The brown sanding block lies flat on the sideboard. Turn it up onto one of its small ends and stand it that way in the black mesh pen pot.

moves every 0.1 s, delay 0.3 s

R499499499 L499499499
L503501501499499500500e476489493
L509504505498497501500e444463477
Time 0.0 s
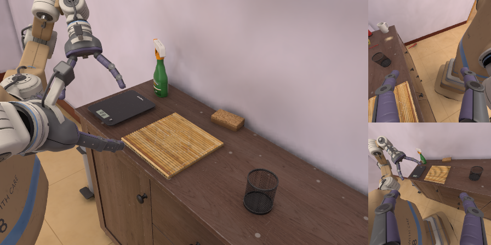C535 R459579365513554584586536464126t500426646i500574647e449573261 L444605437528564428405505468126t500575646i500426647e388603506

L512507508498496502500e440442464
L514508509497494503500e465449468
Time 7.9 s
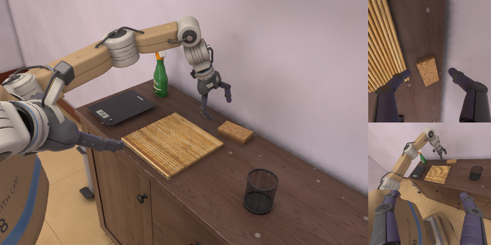C535 R459579365513554583586536464126t500426646i500574647e449573261 L533657500537592510569466563079t500548646i500452646e455596482

L501497500490494501500
L499502499492496502500
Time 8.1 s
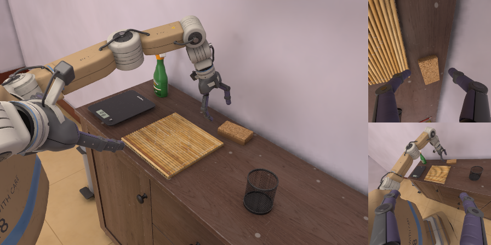C535 R459580365513554583586536464126t500426646i500574647e449573261 L533659500535594502566474570079t500548646i500452646e459595476

L498504498495498502500
L498503498497499501500
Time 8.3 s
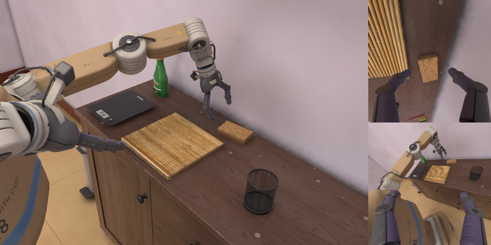C535 R459580364513554583586536464126t500426646i500574647e449573261 L534658500535594497562479575079t500548646i500452646e463595471

hold
hold
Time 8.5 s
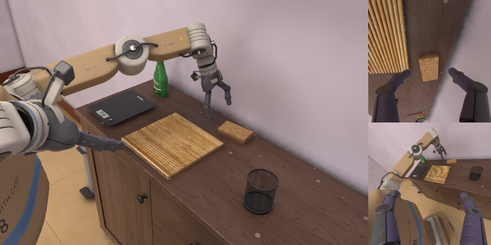C535 R459579365513554583586536464126t500426646i500574647e449573261 L534659500533594493561485578079t500548646i500452646e464597470

hold
hold
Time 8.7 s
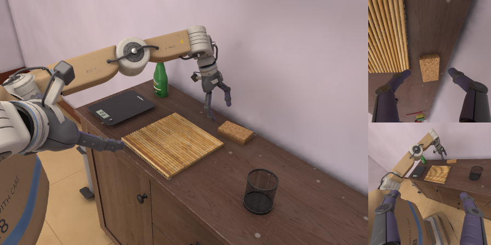C535 R459579365513554583586536464126t500426646i500574647e449573261 L535660500533594491561486578079t500548646i500452646e464598470

hold
L497499499
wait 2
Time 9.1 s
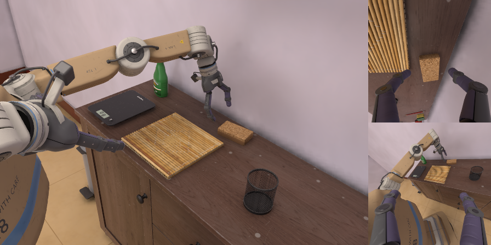C535 R459579365513554583586536464126t500426646i500574647e449573261 L535660500533594491561486578079t500548646i500452646e464598470

hold
L498507499
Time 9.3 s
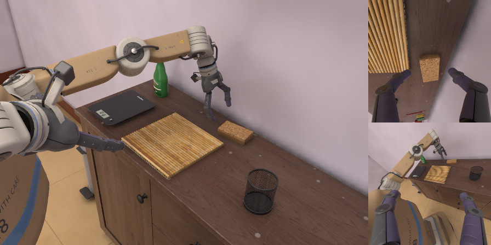C535 R459579365513554583586536464126t500426646i500574647e449573261 L534660500533594491561486578079t500548646i500452646e464598470

L499516500501499500500
L501522500
L503523499t500495500i500505500
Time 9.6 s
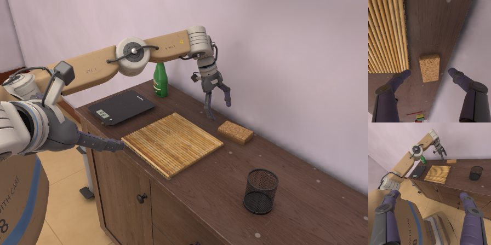C535 R459579365513554583586536464126t500426646i500574647e449573261 L534660500533594491561486578079t500548646i500452646e464598470

L503521499t500492500i500510500
L502518499t500496500i500504500
